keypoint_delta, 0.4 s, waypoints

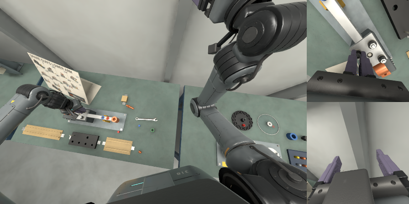R 154 158 369, -21 14 97, 98 0 21, 94. L -481 675 159, 0 100 0, -83 0 -55, 12. Base. Camera 827, 0 95 31, 100 0 0

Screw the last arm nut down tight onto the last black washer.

L500500500508500524492500476 B500500500
